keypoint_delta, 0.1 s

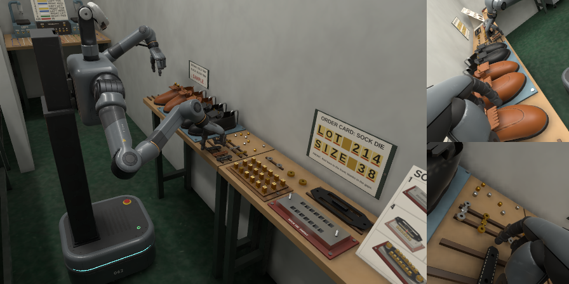R 26 700 1252, 1 100 0, 97 -1 25, 58, tips 16 -4 123, 28 96 125, 6 44 75, -13 40 67. L -309 549 1858, 2 100 0, -64 1 77, 45, tips 17 -4 124, 27 -88 125, 6 -44 75, -13 -40 66. Base. Camera 1485, 2 48 88, 100 -3 0

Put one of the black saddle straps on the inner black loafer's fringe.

R500505500504501501495501500t500500500i500501500m500500500r500500500 L500500500503500496497500503t500500500i500500500m500500500r500500500 B500500500
